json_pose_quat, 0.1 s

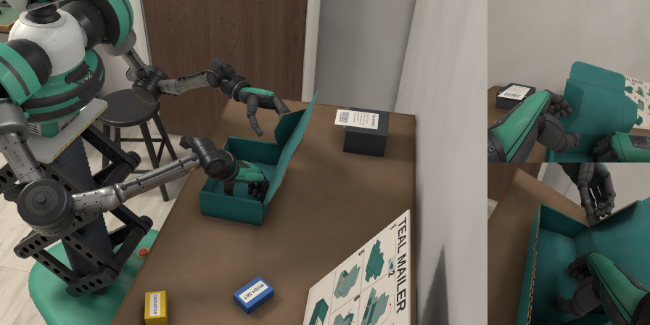R 546 -47 18, 0 0 -100, 45 89 1, 50, tips 15 15 124, 21 79 126, 4 80 125, -12 79 122, -28 82 109. L 572 94 134, 43 -76 -49, -90 -32 -29, 39, tips 15 -19 124, 21 -74 125, 4 -74 125, -13 -75 122, -27 -77 109. Base. Camera 870 -900 861, -27 73 -63, 94 33 -2
{"right": {"position": [0.546, -0.047, 0.018], "rotation": [0.002, 0.234, 0.972, 0.003], "gripper": 0.050, "thumb": [0.015, 0.015, 0.124], "index": [0.021, 0.079, 0.126], "middle": [0.004, 0.080, 0.125], "ring": [-0.012, 0.079, 0.122], "little": [-0.028, 0.082, 0.109]}, "left": {"position": [0.572, 0.094, 0.134], "rotation": [0.177, 0.661, -0.556, 0.472], "gripper": 0.039, "thumb": [0.015, -0.019, 0.124], "index": [0.021, -0.074, 0.125], "middle": [0.004, -0.074, 0.125], "ring": [-0.013, -0.075, 0.122], "little": [-0.027, -0.077, 0.109]}, "base": [0.000, 0.000, 0.000]}

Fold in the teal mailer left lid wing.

{"right": {"position": [0.546, -0.049, 0.003], "rotation": [-0.003, 0.235, 0.972, -0.005], "gripper": 0.054, "thumb": [0.016, 0.012, 0.124], "index": [0.021, 0.080, 0.125], "middle": [0.004, 0.083, 0.127], "ring": [-0.012, 0.080, 0.122]}, "left": {"position": [0.559, 0.118, 0.135], "rotation": [0.228, 0.647, -0.588, 0.428], "gripper": 0.040, "thumb": [0.015, -0.020, 0.124], "index": [0.021, -0.074, 0.126]}}
